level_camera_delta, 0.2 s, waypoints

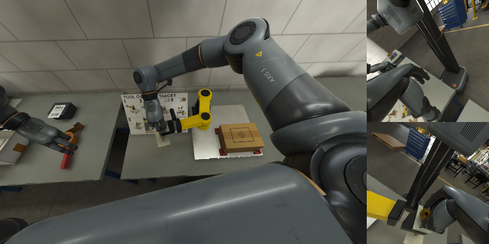R -97 497 300, 12 99 5, 8 4 -100, 19, tips 14 28 124, 25 65 125, 6 62 124, -13 40 62. L -487 473 177, 2 100 -1, -95 2 31, 77, tips 17 0 124, 28 -93 125, 6 -93 125, -13 -41 66. Base. Head -13 58. Camera 826, 0 85 53, 100 0 0

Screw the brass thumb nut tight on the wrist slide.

R503500500511595504485t506523492i499487496m500491497r500500497 L501500500500501500499t500500500i500499500m500500500r500500499 B500500500 E502499
